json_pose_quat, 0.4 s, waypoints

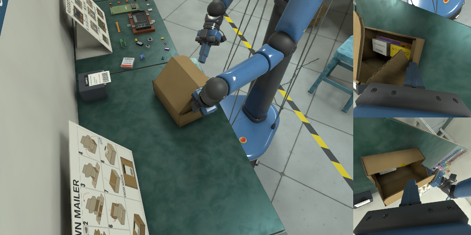R 376 32 170, 62 56 -55, -44 83 35, 0. L 494 194 84, 2 -43 -90, -3 90 -43, 0. Base. Camera 855 728 870, -27 -54 -80, -88 47 -2
{"right": {"position": [0.376, 0.032, 0.170], "rotation": [0.395, -0.132, 0.871, 0.260], "gripper": 0.000}, "left": {"position": [0.494, 0.194, 0.084], "rotation": [0.004, -0.018, 0.975, -0.222], "gripper": 0.000}, "base": [0.000, 0.000, 0.000]}

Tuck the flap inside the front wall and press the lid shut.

{"right": {"position": [0.377, 0.040, 0.169], "rotation": [0.399, -0.137, 0.868, 0.263]}, "left": {"position": [0.494, 0.193, 0.074], "rotation": [0.007, -0.019, 0.976, -0.218]}}
